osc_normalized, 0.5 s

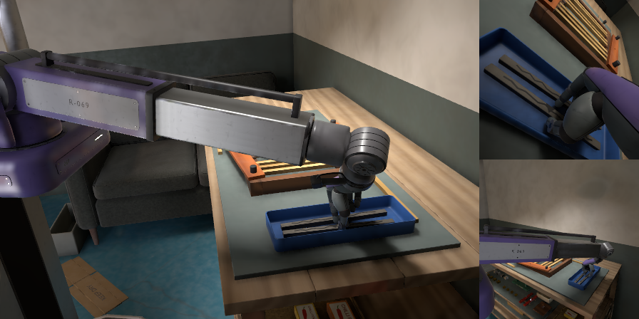R 736 -20 37, 3 -5 -100, -22 97 -6, 7, tips 15 29 122, 15 66 122, 7 36 86, -8 31 78, -18 32 70. Base. Camera 663 -749 521, -16 90 -41, 99 14 -7

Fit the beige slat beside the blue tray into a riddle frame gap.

[0.073, 0.092, 0.346, 0.019, 0.017, -0.393, 0.85, 0.000, 0.000, 0.000, 0.000, 0.000, 0.000, 0.000, 0.000, 0.000, 0.000, 0.000, 0.000, 0.000, 0.000, 0.000, 0.000, 0.000, 0.000]
